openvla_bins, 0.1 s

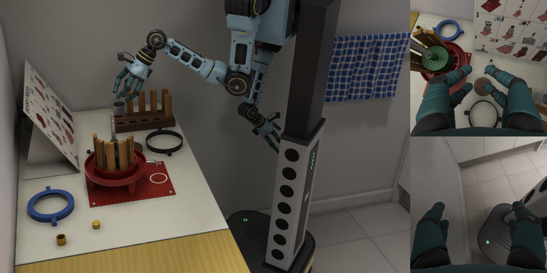R 322 14 2217, 65 55 52, 9 63 -77, 112, tips 19 -66 131, 19 66 131, -19 66 131, -19 -66 131. L -282 -145 1714, -56 81 20, -44 -49 75, 21, tips 19 19 131, 19 -19 131, -19 -19 131, -19 19 131. Base. Camera 1857, 3 -85 -52

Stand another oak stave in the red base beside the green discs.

128 128 128 128 128 128 255 128 128 128 128 128 128 128 128 128 128 128 128 125 124 145 129 131 129 48 128 128 128 128 128 128 128 128 128 128 128 128 128 128 128
